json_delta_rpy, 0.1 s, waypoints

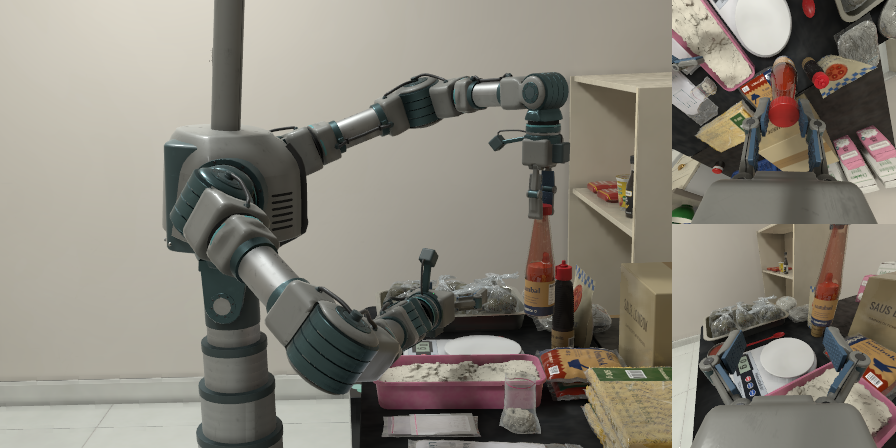R 414 33 179, 42 91 0, 91 -42 0, 96. L 573 137 308, -2 1 -100, 53 85 0, 35. Base. Camera 406 -1497 627, -13 97 -20, 99 13 -4

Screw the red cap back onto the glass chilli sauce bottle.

{"right": {"position": {"x": -0.4, "y": -0.1, "z": 0.3}, "rotation": {"roll": 0.2, "pitch": -0.1, "yaw": 0.2}}, "left": {"position": {"x": 44.7, "y": 6.7, "z": -7.0}, "rotation": {"roll": 0.1, "pitch": -0.8, "yaw": 0.1}, "grip": 0.26}, "base": {"forward": 0.1, "left": 0.6, "turn_left": 0.0}}
